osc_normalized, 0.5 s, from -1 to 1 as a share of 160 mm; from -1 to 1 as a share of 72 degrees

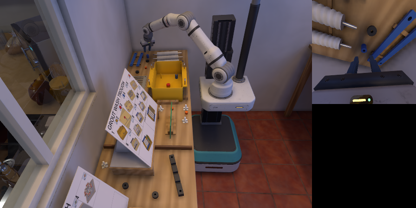R -399 -549 76, -29 -17 -94, 50 -87 0, 33. Base. Camera 1245 -277 964, -73 -11 -67, -8 99 -8

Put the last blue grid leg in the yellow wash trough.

[0.013, -0.003, -0.304, 0.003, 0.006, 0.000, 0.40, 0.000, 0.000, 0.000]
